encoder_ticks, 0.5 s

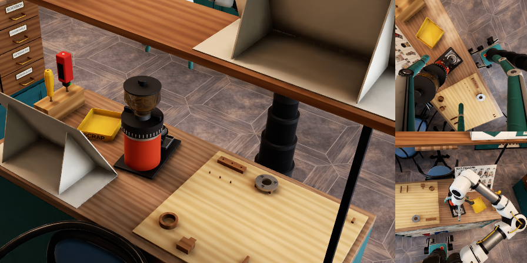R joints 107 65 -78 115 -72 111 114, 372 -248 1193, 0 0 -100, -50 87 0, 175, tips 0 -96 200, 83 48 200, -83 48 200. Torso joints 402. Base. Camera 1653 624 1991, -70 -42 -58, -55 83 6
3262,2793,1163,3362,1230,3307,3347,175,0,-96,200,83,48,200,-83,48,200,402,0,0,2048

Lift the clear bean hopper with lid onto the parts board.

3264,2781,1161,3360,1230,3307,3357,175,0,-96,200,83,48,200,-83,48,200,402,-1,0,2048
